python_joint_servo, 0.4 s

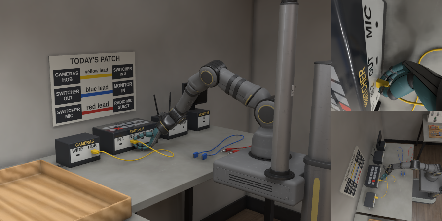R joints -11 56 -19 84 96 48 59, 650 110 47, 65 76 -4, -3 -2 -100, 12, tips 11 28 104, 21 52 105, 5 53 105. Torso joints 523. Base. Camera -601 1242 522, 67 -71 -20, -73 -69 0
arm.servo_j([-0.188, 0.976, -0.326, 1.473, 1.677, 0.841, 1.025])
arm.gripper.move(0.012)
arm.move_thumb(0.011, 0.028, 0.104)
arm.move_index(0.021, 0.052, 0.105)
arm.move_middle(0.005, 0.053, 0.105)
torso.move(0.523)
base.move(0.000, 0.000, 0.000)

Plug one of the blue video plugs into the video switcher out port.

arm.servo_j([-0.184, 0.965, -0.331, 1.494, 1.678, 0.850, 1.013])
arm.gripper.move(0.018)
arm.move_thumb(0.011, 0.025, 0.104)
arm.move_index(0.020, 0.054, 0.106)
arm.move_middle(0.005, 0.055, 0.105)
